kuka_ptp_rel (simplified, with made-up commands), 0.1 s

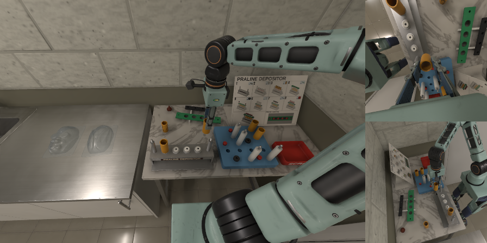R joints 76 40 105 120 -40 76 -46, 380 12 229, 0 -1 -100, 100 0 0, 35. Torso joints 411. Base. Camera -1 132 647, 68 -2 -74, -3 -100 0

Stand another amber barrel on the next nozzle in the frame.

PTP_REL {A1 -2.51, A2 -1.51, A3 -0.13, A4 1.17, A5 1.12, A6 -1.78, A7 2.77}
GRIP(27.1)
